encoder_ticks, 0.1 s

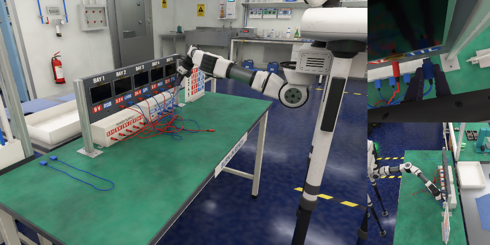R joints -3 103 99 62 -80 -71 -60, 925 -313 170, 51 -3 -86, -6 -100 0, 19. Torso joints 606. Base. Camera 165 1074 587, 42 -82 -39, -89 -46 -1
2017,3223,3177,2757,1139,1238,1370,19,606,0,0,2048

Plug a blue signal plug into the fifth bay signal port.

2028,3217,3175,2728,1139,1240,1388,10,606,0,0,2048
